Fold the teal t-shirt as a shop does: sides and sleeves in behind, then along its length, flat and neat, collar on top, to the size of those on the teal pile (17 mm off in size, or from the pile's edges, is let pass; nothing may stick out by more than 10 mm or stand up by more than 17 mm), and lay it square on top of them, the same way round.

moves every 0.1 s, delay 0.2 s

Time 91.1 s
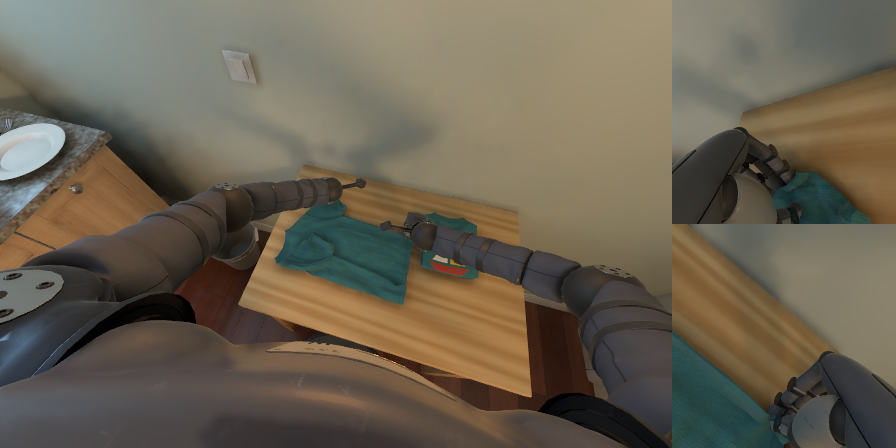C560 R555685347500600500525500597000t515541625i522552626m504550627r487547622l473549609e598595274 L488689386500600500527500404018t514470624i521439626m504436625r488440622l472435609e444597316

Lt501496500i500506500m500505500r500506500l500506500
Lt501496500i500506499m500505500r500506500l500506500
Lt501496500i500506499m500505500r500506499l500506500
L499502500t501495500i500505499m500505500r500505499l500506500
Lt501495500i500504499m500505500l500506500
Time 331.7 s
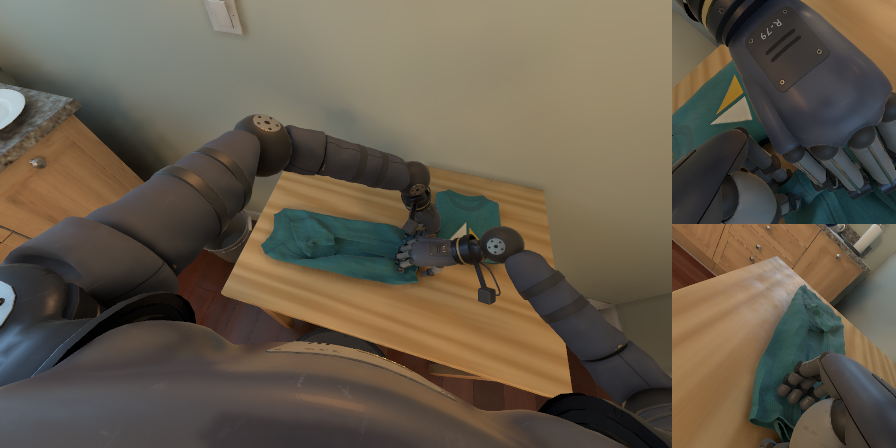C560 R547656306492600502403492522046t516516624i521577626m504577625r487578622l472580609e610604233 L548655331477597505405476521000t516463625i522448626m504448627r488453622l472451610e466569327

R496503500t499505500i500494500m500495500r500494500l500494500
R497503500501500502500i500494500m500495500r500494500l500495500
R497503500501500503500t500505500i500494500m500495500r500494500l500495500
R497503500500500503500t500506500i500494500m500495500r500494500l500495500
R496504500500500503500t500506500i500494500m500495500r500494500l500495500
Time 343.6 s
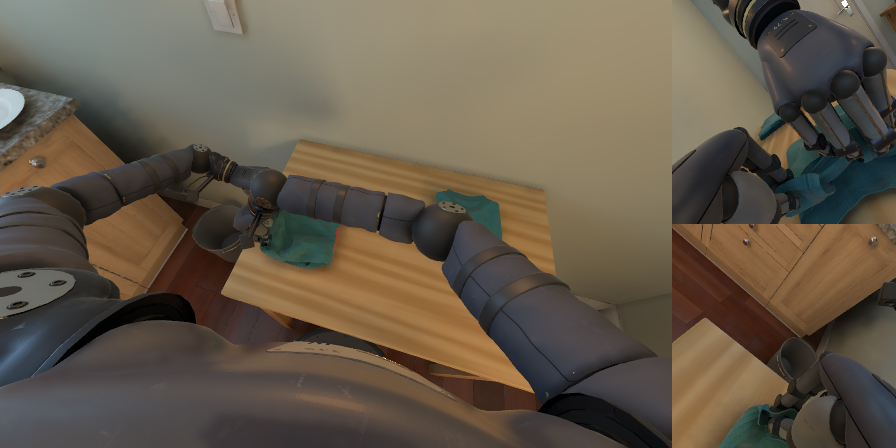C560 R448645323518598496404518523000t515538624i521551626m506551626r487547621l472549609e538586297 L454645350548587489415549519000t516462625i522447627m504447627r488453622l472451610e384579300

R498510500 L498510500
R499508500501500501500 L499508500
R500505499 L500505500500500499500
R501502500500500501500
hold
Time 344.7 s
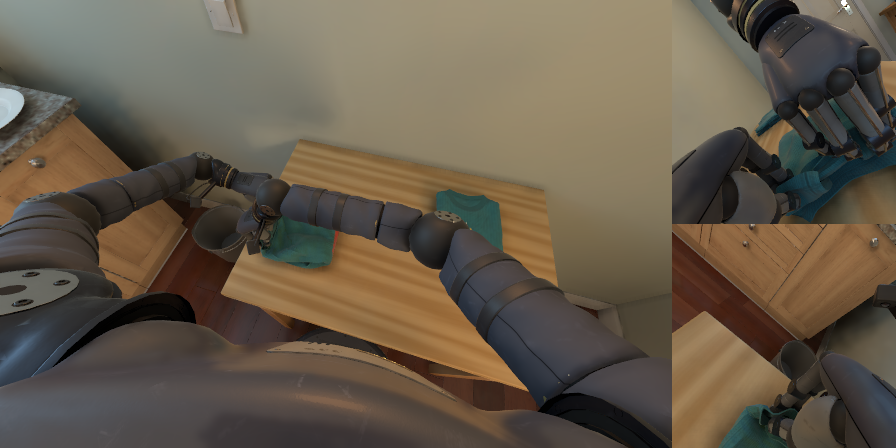C560 R447650323515599496404515522000t515538624i521551626m506551626r487547621l472549609e538589295 L453650350549587489415550519000t516462625i522447627m504447627r488453622l472451610e387583300

R495499501501497506500t500489500i500516500m499518501r500522502l499522501 L494500501501500504500t499511499i499487499m500486499r500476502l499480501
R495499500501498506500t500484500i500518500m500514499r500515500l501519500 L494500501501500504500t500517500i500484499m501487499r500484500l501484500
R495499500502498507500t500482501i500518499m500513499r501508499l502511499 L495499501501500504500t500519500i500483498m501486499r501492498l501493499
R495499501501497507500t500492501i500508500m500505500r501505499l501504499 L495499501501500504500t500509500i500493499m500493499r501497498l502495499
R496499501501497506500i500502500 L495499502501500504500t500501500i500499500m500497500l501496499
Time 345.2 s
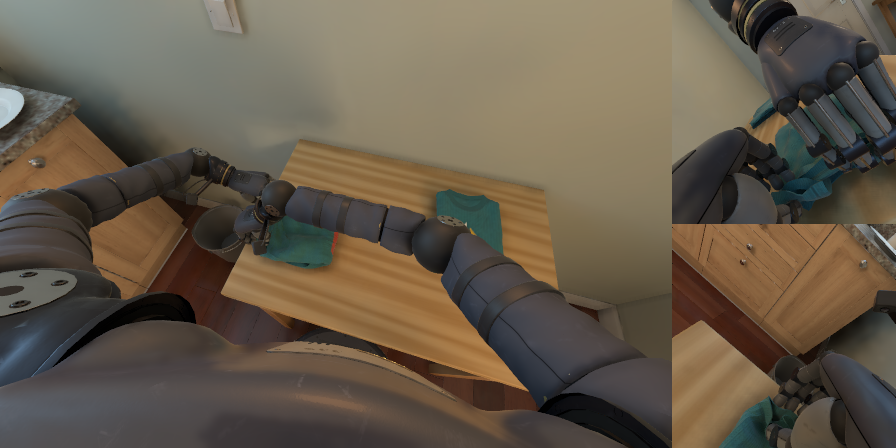C560 R444650324504600499402504517024t515528624i521566626m504567625r487567622l472571610e539591294 L449650351542590491412543520024t515473624i521433626m504434625r487432623l471431610e385581300

R495499501501498506500r500502500 L494499502501500504500r500498500
R494499501501498506500 L494499501501500504500m500501500
R494499501501497506500 L494499501501500504500m500501500
R494498501501497507500 L494499501501500505500
R495498501500497507500 L494499501501500505500
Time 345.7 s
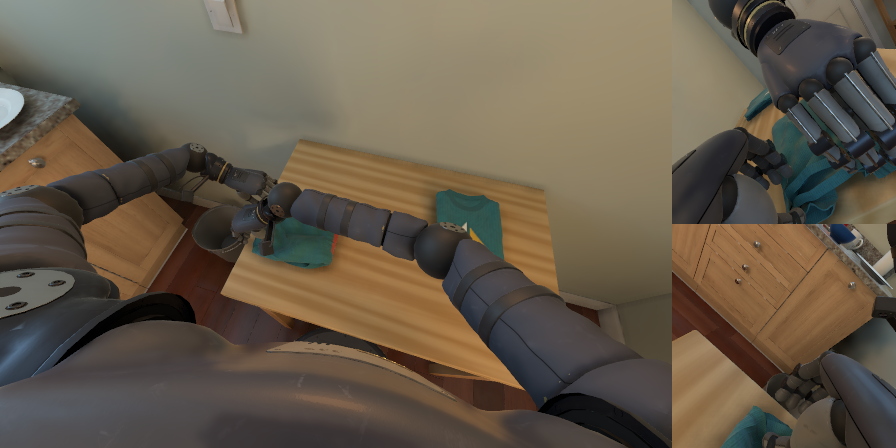C560 R441650324493600500401493513033t515523625i521571625m504571626r488571622l472573609e541594293 L446650352536593492409537520033t515477624i521429625m504429625r488429621l472427609e383578299

R495499501500497507500 L494499501501500504500
R495499501501497507500 L494499501501500504500
R495498501501497507500e501502498 L494499501501500504500
R496497501501498506500e501499500 L495498501501500504500
R497496501501499505500e502498501 L496497501500500503500
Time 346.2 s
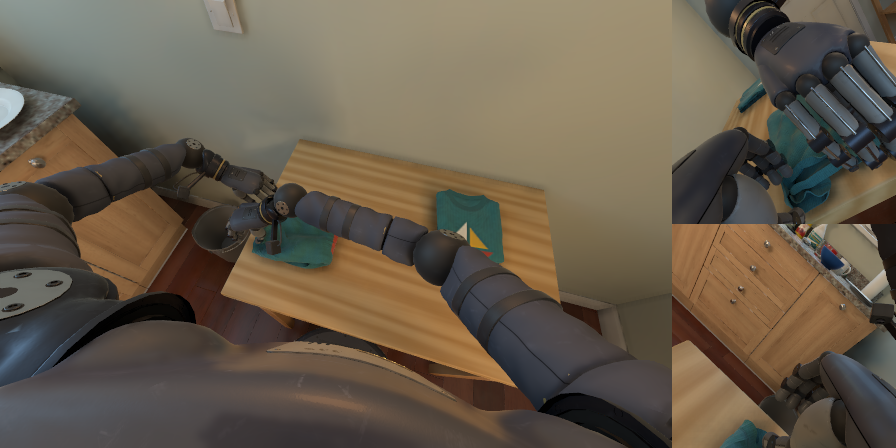C560 R437649325479598501402479507033t515523625i521571625m504571626r488571622l472573609e541597291 L442650353527596494406528521032t515477624i521429625m504430625r488429621l472427609e382576299

R497495500500499504500e502497503 L497495501500500502500
R498493500e502495505 L496493501
R498490500500500501500e502495505 L496490501
R498488500500500501500e502496503 L497487501
R499488499500500501500e503496503 L499486501
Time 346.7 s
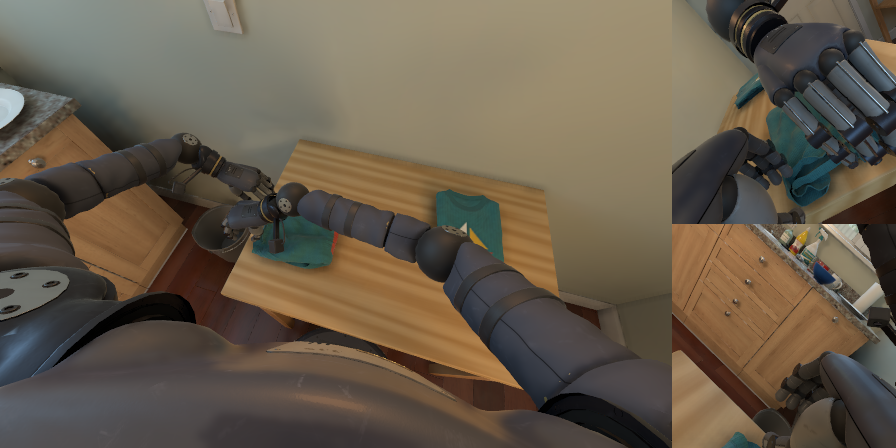C560 R435646325473596501404473505033t515523625i521571625m504571626r488571622l472573609e541595292 L440648353523597495405524521032t515477624i521429625m504430625r488429621l472427609e381574299

R500487499 L500486500
R502487499500501499500 L502486500
R504486499500502498500 L503485500
R507485498500502497500 L505483499
R509484497500502497500 L507482498
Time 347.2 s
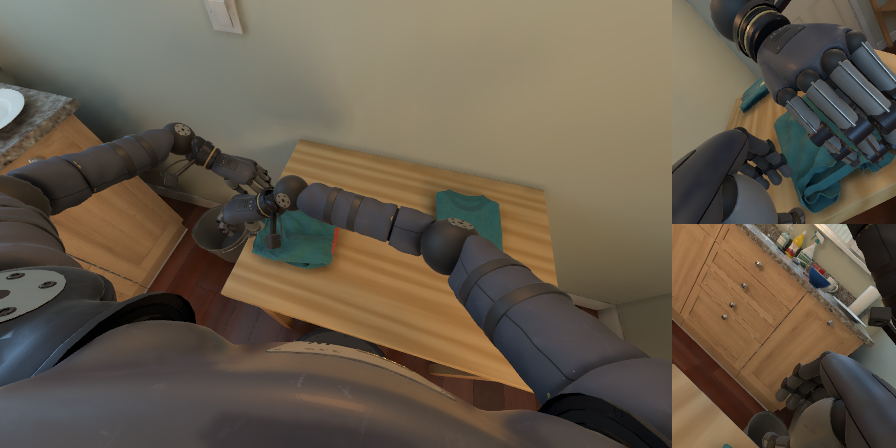C560 R435639325473596501404473506033t515523625i521571625m504571626r488571622l472573609e543593294 L440640354524597495405524521032t515477624i521429625m504430625r488429621l472427609e379571298

R512483497499502497500 L509481498
R512483497499502498500 L510481498
R508489498 L506488499
R502496499500501499500 L502496500
hold
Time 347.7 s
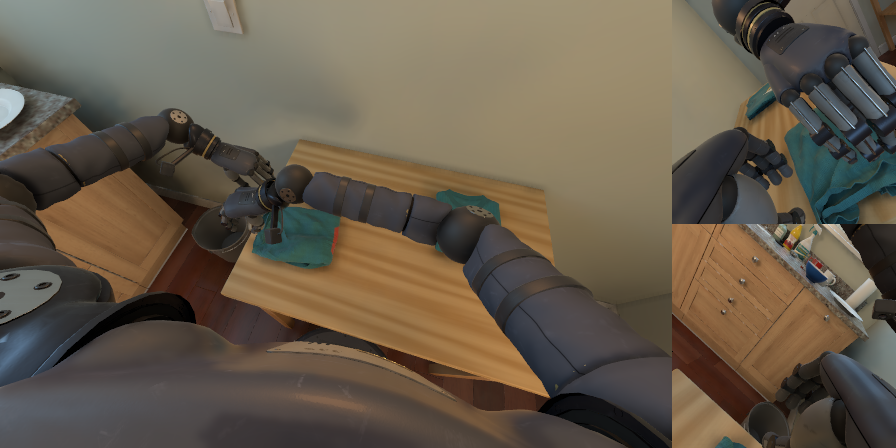C560 R440631324477597502403477509033t515523625i521571625m504571626r488571622l472573609e549589297 L444631353523597495405524521032t515477624i521429625m504430625r488429621l472427609e377567297

R499500499500500500500 L500500500
hold
R501500500
hold
R505499499t500494500i500506500m500506500r500507500l500507500 L504499499500500501500t500506500i500494500m500493500r500494500l500493500
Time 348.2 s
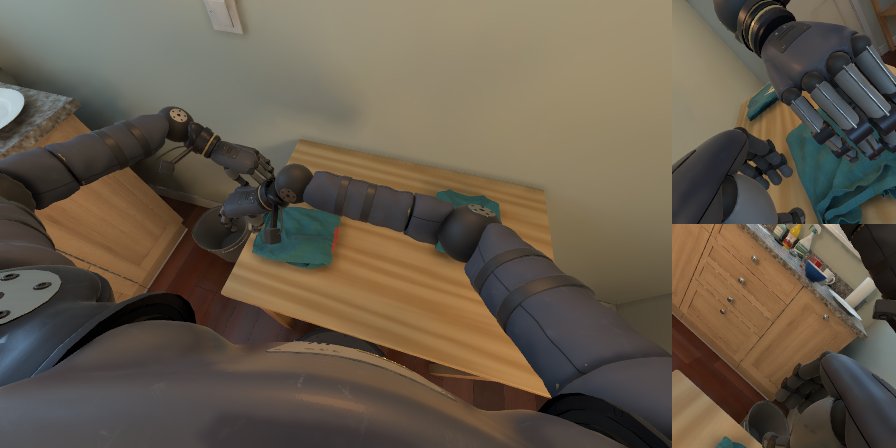C560 R440630323477597502403477510033t515523625i521571625m504571626r488571622l472573609e550588297 L444630353524597495405524521032t515477624i521429625m504430625r488429621l472427609e377567297

R511497497500501500500 L511496498501500502500
R519494495 L518494496501500503500t500505500m500495500r500495500
R524493494500502500500 L523493495501500504500l500499500
R528493493500502500500 L527493494501500505500
R530493492500502500500e532498497 L530493494501501505500
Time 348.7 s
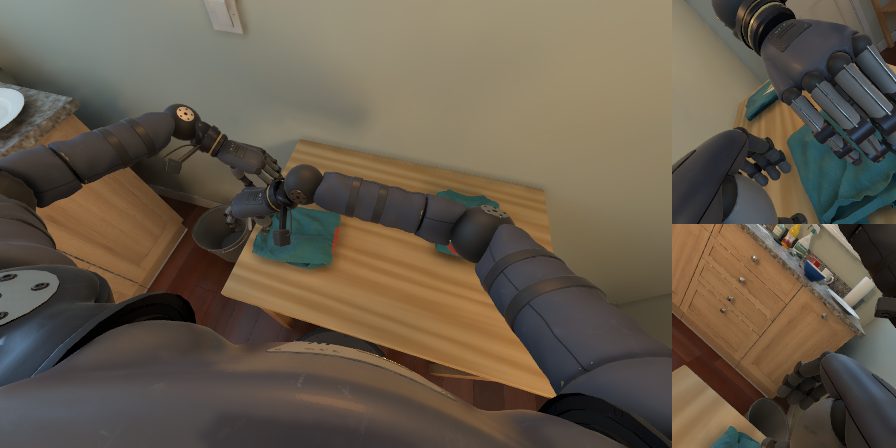C560 R446629322478597502403477511044t515517625i521577625m504576626r488578622l472579609e555588297 L449629352520598496405521522044t515482624i521424625m504423625r488423621l472420609e377567298

R533494492500503500500e535497495 L533494493501501506500e510498513
R536496492500503500500 L535494493502501506500e512498515
R539497491499503500500 L537496492502501507500e515499517
R540498490499503500500 L538498491502500507500
R540500490500503500500 L539499492502500507500
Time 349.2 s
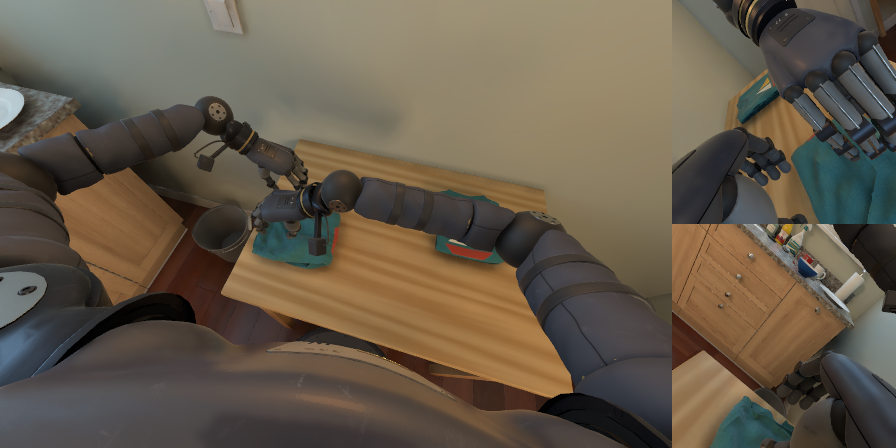C560 R464626318477597504404477516045t515517625i521577625m504577626r488578622l472580609e573588294 L466626348509600498403510523045t515483624i521423625m504423625r488423621l472421609e382566304

R540502490500502500500 L539501492502501507500
R540504491500502500500 L538504492502501507500
R539506492 L538505493502500506500
R537507492500502500500 L536507493501500506500e530502519
R534508492 L533508494501501505500e531501518
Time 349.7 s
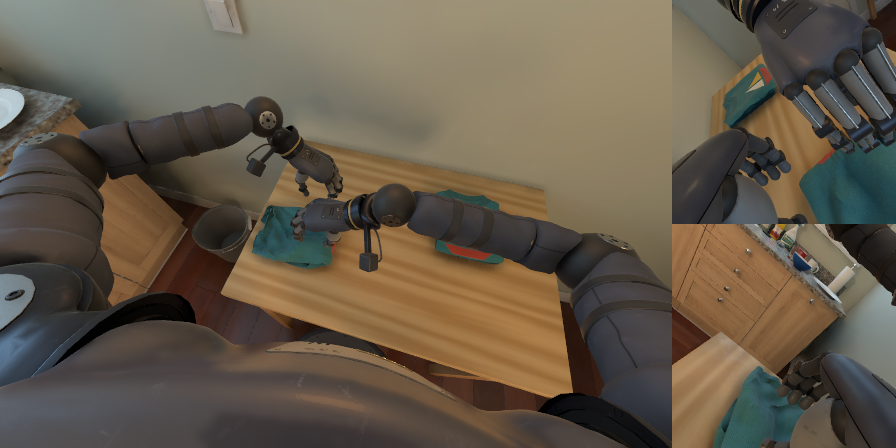C560 R485626313477597505405476521045t515517625i521577625m504577626r488578622l472580609e593588284 L486627344496600501403496524045t515483624i521423625m504423625r488423621l472421609e394568315

R531509493499501501500 L530508494502501505500
R529509494499501501500 L527508495502500505500
R525508495500502500500 L523508495501500504500
R521508496 L520508496501500503500
R514506497 L514506497501500502500
